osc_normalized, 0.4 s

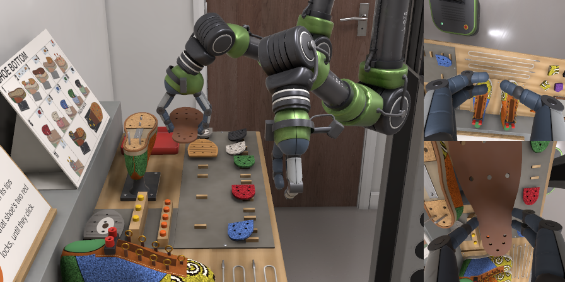R 489 72 190, 1 0 -100, -100 1 -1, 53, tips 0 -35 144, 12 36 146, -12 35 146. L 299 487 240, 1 -1 -100, -4 100 -1, 17, tips 0 17 129, 12 -17 130, -12 -17 131. Base. Camera 424 1307 710, 0 -91 -41, -100 1 -1

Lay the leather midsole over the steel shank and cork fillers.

[0.527, -0.189, -0.020, 0.000, 0.000, 0.000, 0.39, 0.000, 0.000, 0.000, 0.000, 0.000, 0.000, 0.000, 0.000, 0.000, 0.002, 0.000, 0.000, 0.000, 0.000, 0.000, 0.72, 0.000, 0.000, 0.000, 0.000, 0.000, 0.000, 0.000, 0.000, 0.000, 0.000, 0.000, 0.000]
